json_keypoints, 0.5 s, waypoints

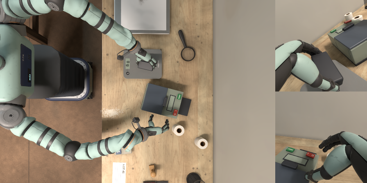R 752 -252 176, 32 54 -78, 93 -35 14, 60, tips 13 3 104, 18 75 105, 4 76 105. L 690 18 113, 11 -39 -92, -95 24 -22, 74, tips 13 3 105, 17 -84 105, 3 -84 105. Camera 612 -124 1048, 4 1 -100, 100 0 4
{"right": {"points": [713.5, -317.4, 268.5, 715.0, -238.1, 169.9, 789.4, -266.3, 181.1], "thumb": [12.7, 2.5, 104.5], "index": [17.6, 75.1, 105.5], "middle": [3.6, 75.9, 105.2]}, "left": {"points": [676.4, 64.2, 222.8, 645.2, 29.4, 102.7, 734.1, 6.6, 122.9], "thumb": [12.7, 2.7, 104.7], "index": [17.1, -83.7, 105.0], "middle": [3.4, -84.2, 105.4]}}

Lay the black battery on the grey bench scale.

{"right": {"points": [695.1, -346.8, 270.8, 698.1, -269.3, 170.8, 772.5, -296.5, 184.1], "thumb": [12.8, 2.6, 104.5], "index": [17.5, 75.2, 106.1], "middle": [3.4, 75.2, 105.9]}, "left": {"points": [680.6, 116.1, 154.8, 661.6, 33.4, 61.2, 738.6, 52.4, 62.3], "thumb": [15.1, -43.3, 98.6], "index": [16.4, -50.5, 104.1], "middle": [3.2, -65.9, 104.1]}}
